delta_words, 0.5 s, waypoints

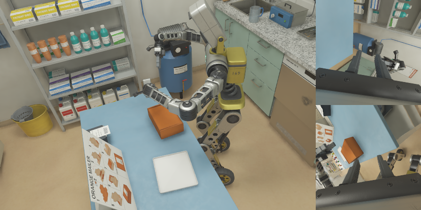R -109 986 1532, -10 70 -70, 11 71 70, 44. L -183 973 1296, -16 46 87, -7 -89 46, 34. Base. Camera 1165, -8 66 75, 99 11 0

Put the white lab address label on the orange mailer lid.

R away 1 L left 95 down 40 near 167 tipaway 6 ccw 31 tipleft 4 B500500500
